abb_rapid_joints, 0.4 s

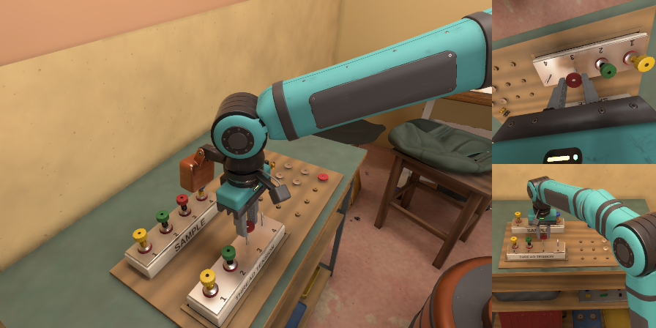R joints -12 15 94 0 70 28, 784 149 833, 0 0 -100, 28 96 0, 29. Camera 646 530 1279, 27 -76 -59, -95 -30 -4
MoveAbsJ [-11.7,15.4,94.0,-0.2,70.2,27.9], vmax, fine, tool0;
g_MoveTo 28.7;

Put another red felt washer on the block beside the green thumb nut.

MoveAbsJ [-11.8,15.8,94.2,0.0,69.6,28.1], vmax, fine, tool0;
g_MoveTo 1.2;
